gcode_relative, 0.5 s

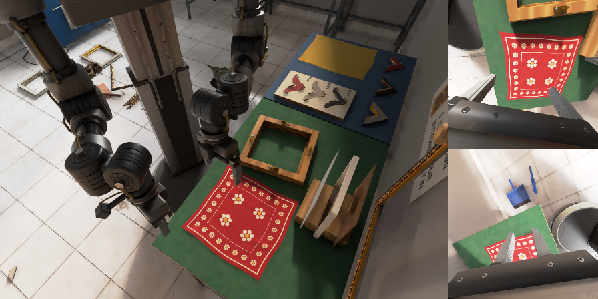R 453 -198 130, 23 -4 -97, -93 -30 -21, 36. L 386 11 129, 23 -4 -97, 94 29 21, 110. Base. Camera 730 -132 741, -53 24 -81, 47 88 -5

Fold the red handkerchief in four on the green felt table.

T1 G91 G1 X0.1 Y-1.0 Z-0.2
T2 G91 G1 X0.6 Y-0.6 Z-0.2
M100 (base) 0.0 0.0 9.2
